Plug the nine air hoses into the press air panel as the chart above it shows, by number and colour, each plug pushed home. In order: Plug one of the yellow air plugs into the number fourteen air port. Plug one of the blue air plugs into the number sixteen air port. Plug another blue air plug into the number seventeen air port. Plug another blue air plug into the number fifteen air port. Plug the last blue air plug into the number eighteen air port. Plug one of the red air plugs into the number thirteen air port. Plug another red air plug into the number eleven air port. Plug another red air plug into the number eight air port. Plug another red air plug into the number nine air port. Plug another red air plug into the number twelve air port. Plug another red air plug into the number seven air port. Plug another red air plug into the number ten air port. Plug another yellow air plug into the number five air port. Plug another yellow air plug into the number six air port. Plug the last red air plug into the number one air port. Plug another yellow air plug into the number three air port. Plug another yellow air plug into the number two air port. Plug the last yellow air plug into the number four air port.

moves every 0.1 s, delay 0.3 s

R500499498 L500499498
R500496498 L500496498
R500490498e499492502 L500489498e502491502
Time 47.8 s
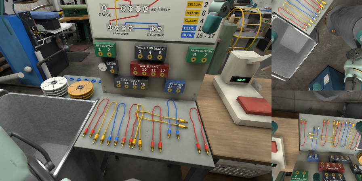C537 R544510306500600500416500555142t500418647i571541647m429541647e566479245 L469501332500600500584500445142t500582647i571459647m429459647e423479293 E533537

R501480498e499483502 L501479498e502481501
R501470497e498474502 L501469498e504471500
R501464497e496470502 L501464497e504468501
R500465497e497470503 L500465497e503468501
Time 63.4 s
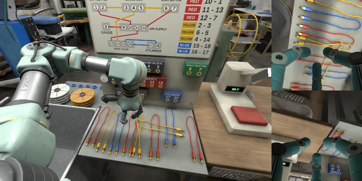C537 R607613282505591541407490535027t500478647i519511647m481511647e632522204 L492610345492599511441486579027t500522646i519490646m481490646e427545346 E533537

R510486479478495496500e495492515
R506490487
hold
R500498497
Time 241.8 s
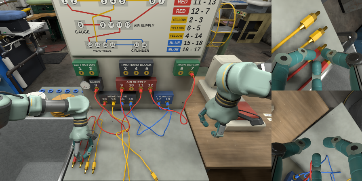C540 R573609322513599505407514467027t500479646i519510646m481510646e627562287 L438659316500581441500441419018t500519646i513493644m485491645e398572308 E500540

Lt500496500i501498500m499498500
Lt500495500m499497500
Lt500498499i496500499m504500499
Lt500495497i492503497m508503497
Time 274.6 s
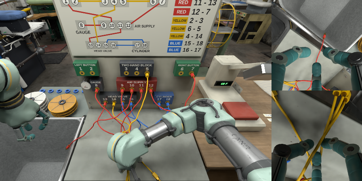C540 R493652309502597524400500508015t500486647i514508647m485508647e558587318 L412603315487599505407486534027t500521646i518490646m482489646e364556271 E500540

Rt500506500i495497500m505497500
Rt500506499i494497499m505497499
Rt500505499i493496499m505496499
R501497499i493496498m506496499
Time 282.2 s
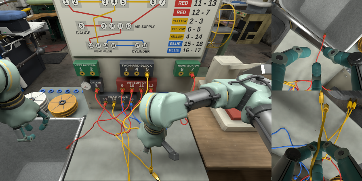C540 R515621311497599514401499486000t500496648i506505649m494505648e583564318 L412603315487599505407486534027t500521646i518490646m482489646e364556270 E500540

R555502512501486499500e555518462
R554504511501486500500
R551505511502486500500
R544509511502487501500
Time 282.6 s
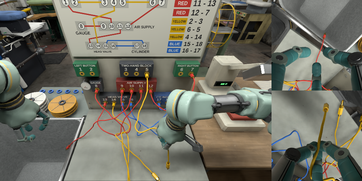C540 R531622315496599514404500471000t500496648i506505649m494505648e601568309 L411603315487599505407486534027t500521646i518490646m482489646e363556270 E500540

R536514511503489501500
R526519511504491501500
R517523512504494501500
R507525512504496501500
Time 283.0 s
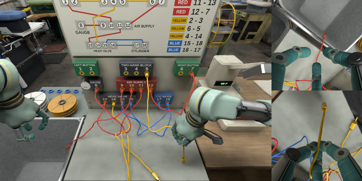C540 R545623319493599515409500457000t500496648i506505649m494505648e616573297 L411603315487599505407486534027t500521646i518490646m482489646e363556270 E500540

R500525513503497501500
R495524514503498501500
R492523514
R490523515502500501500
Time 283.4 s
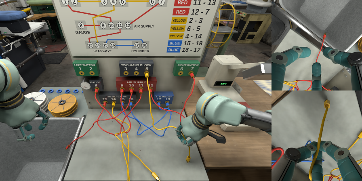C540 R551630323491598518413500451000t500496648i506505649m494505648e622580289 L411603315487599505407486534027t500521646i518490646m482489646e363556271 E500540

R489522515
R490521514502500501500
R490520513
R492516511
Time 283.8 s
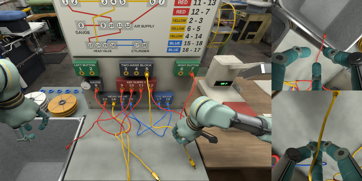C540 R548638328489597520413501450000t500496648i506505649m494505648e619586289 L411603315487599505407486534027t500521646i518490646m482489646e363556270 E500540

R494513508501500501500i475484481m522485483e490515501
R496507505t500508493i486490488m512491489
Rt500483500i508503496m491503497
R500501500t500475499i523512498m477512498
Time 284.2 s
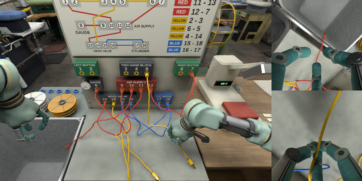C540 R545644332489597521413501450000t500496648i506505649m494505648e616591290 L411603315487599505407486534027t500521646i518490646m482489646e363556270 E500540

Rt500475500i524514500m476514500
Rt500482499
hold
hold
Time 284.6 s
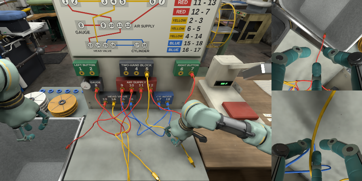C540 R544646333488597521413500450027t500477647i518510646m481511646e614594290 L411603315487599505407486534027t500521646i518490646m482489646e363556270 E500540

R500498499t500499500
R500497499
R500495499
R500490498
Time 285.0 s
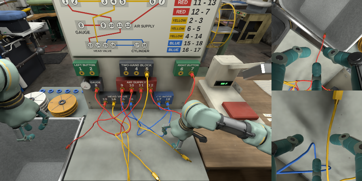C540 R545646333488597521413500450055t500464646i530518647m469518646e614594289 L411603315487599505407486534027t500521646i518490646m482489646e363556270 E500540

R500484498
R501475499
R501470499
R501474499
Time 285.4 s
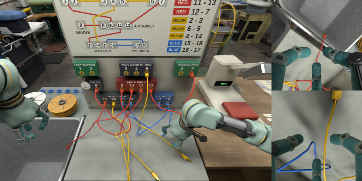C540 R544645333488597521413500450055t500464646i531518647m469518646e614593290 L411603315487599505407486534027t500521646i518490646m482489646e363556270 E500540

hold
hold
hold
R501498499
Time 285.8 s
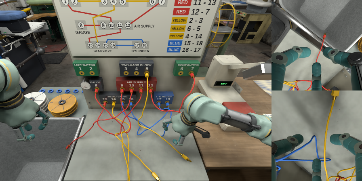C540 R544637333488597521413500450055t500464646i531518647m469518646e615588292 L411603315487599505407486534027t500521646i518490646m482489646e363556270 E500540

hold
R501498499499502500500t500504500i496498500m503498500
R502496496496510498500t500512500i489494500m510494500
R504495492491520495500t500512500i489494500
R506495487485534491500t500505500i495497500m509495500
R508498485481545487500t500504500i496498500m504498500
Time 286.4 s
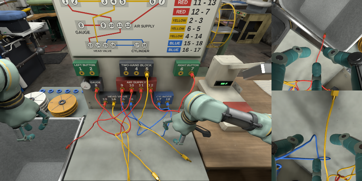C540 R545636333488597521413500450054t500466646i530517647m469518646e615587292 L411603315487599505407486534027t500521646i518490646m482489646e363556270 E500540

R509506484480554483500t500501500i498499499m501500500
R510515484481558478500t500506498i492495497m505497498
R511526485484559474500t500501500i499499500m502499500
R511534487487557471500t500504499i495497498m505497498e456492529
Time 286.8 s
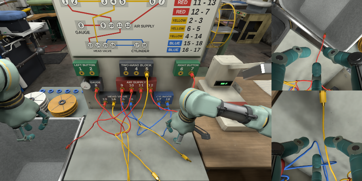C540 R546635330499599510403502476032t500476647i521512647m480512646e612581298 L411603315487599505407486534027t500521646i518490646m482489646e363556271 E500540

R511538490490550472500t500498501i502501501m498501501
R509535493494540476500t500499501m499501501
R507525495497526483500
R504513497499514491500i502501501
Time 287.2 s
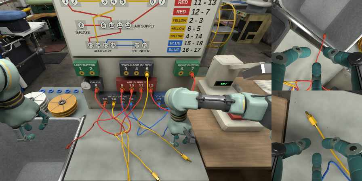C540 R550642325522596484409526533023t500480646i516509646m483510646e601573308 L411603315487599505407486534027t500521646i518490646m482489646e363556270 E500540

hold
hold
hold
hold
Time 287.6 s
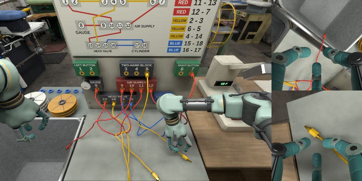C540 R553651323534588469434547559026t500479647i518510646m482511646e592575312 L411603315487599505407486534027t500521646i518490646m482489646e364556270 E500540

hold
R509503490501494502500t500501500i499500500
R516507482503488504500t500505498i495497498m504497498
R518512479503487504500t500502500i499499500m502499500
R515514483503489504500t500504499i495497498m504497498
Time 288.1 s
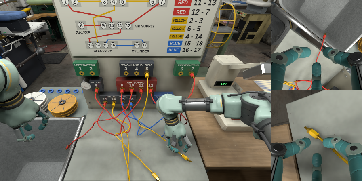C540 R552651323534588468435547560027t500479647i518511647m482511646e592575313 L411603315487599505407486534027t500521646i518490646m482489646e363556270 E500540

R509515490t500499501i501501501m499500501
R504515495
R502513498i502501501
R500511499t500499500
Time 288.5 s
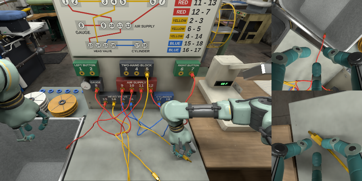C540 R557654318535590474427543554020t500482646i516509646m484509646e598577309 L411603315487599505407486534027t500521646i518490646m482489646e363556270 E500540

R500507499
hold
R501501499
hold
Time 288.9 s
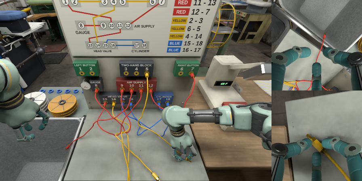C540 R558659317534591476425542552022t500481647i516510647m483510646e599581307 L411603315487599505407486534027t500521646i518490646m482489646e363556270 E500540

Rt500504500i496498500m503498500
Rt500505500m504498500
Rt500505500i496497500m504498500
Rt500503498i497498498m503498498
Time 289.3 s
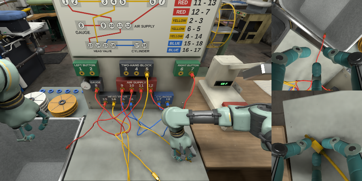C540 R557660317534591476425542552022t500481647i516510647m483510646e599582307 L411603315487599505407486534027t500521646i518490646m482489646e363556270 E500540

Rt500505497i492495496m508496496
hold
Rt500506498i492496497m507496497
R501495498t500507498i492497497m507496497
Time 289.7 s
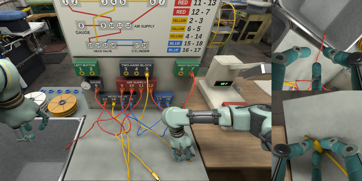C540 R557660317534591476425542552015t500485647i514507647m486508647e599582307 L411603315487599505407486534027t500521646i518490646m482489646e363556270 E500540

R501490498t500508497i492497496m508497497
R501484499t500508496i491496495m508497496
R501481499i490495494m510495494
R501484499t500508496i488494493m511494494
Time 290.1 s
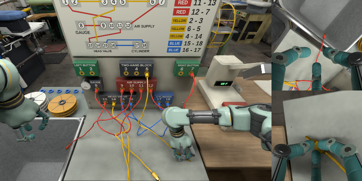C540 R557660317534591476425542552009t500487646i511505646m489505645e599582307 L411603315487599505407486534027t500521646i518490646m482489646e363556270 E500540

Rm512494493
Rt500509495i486493492m513494492
Rt500510495i485493491m514493492
Rt500511494i484492490m515493491
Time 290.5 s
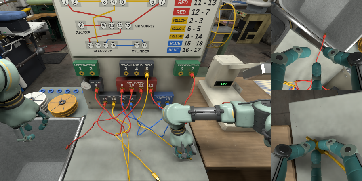C540 R557655317534591476425542552008t500488645i511505645m489505645e600578308 L411603315487599505407486534027t500521646i518490646m482489646e363556270 E500540

Rm516492490
R500497500500499500500t500512493i483491489m517492489
R500486501500496501500
R500471503501490503500e506486500
R500448507502479507500
